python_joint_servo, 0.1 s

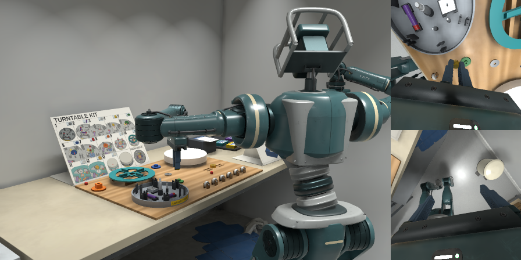R joints 124 73 -92 126 -63 108 -123, 307 -293 263, -1 1 -100, 0 -100 -1, 110. L joints 97 97 -97 128 -91 90 -53, 300 400 98, 1 0 -100, 100 9 1, 13. Torso joints 385. Base. Camera -1096 687 531, 95 -25 -20, -25 -97 1
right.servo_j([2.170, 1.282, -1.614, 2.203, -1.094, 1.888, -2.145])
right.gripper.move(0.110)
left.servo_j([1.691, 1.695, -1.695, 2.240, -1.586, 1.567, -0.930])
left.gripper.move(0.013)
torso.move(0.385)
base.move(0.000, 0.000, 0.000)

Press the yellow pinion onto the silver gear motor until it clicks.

right.servo_j([2.167, 1.284, -1.616, 2.206, -1.098, 1.885, -2.145])
left.servo_j([1.688, 1.867, -1.702, 2.179, -1.612, 1.571, -1.161])
left.gripper.move(0.000)
torso.move(0.386)
